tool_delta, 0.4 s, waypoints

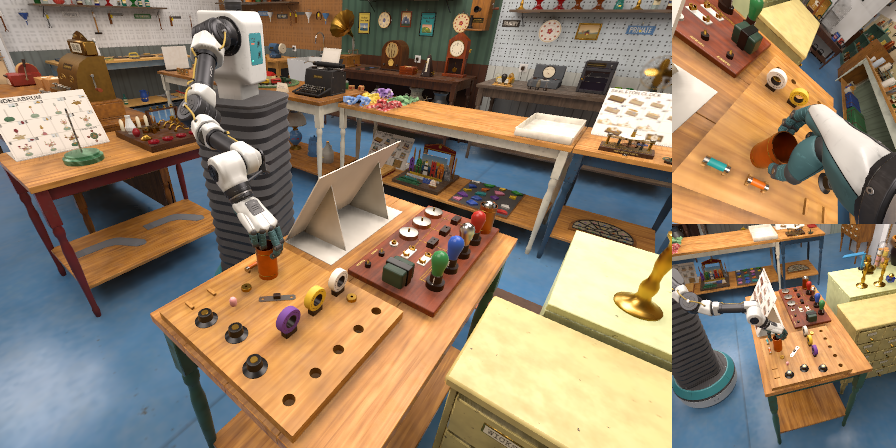R -170 512 726, 0 100 0, 77 0 -63, 50, tips 15 12 124, 24 77 125, 6 77 125, -10 40 66, -22 39 59. Base. Camera 597, 1 51 86, 100 -1 0

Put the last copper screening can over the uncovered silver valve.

R500500500500500500483t501512499i500494500m500496499r500500497l501500497 B500500500
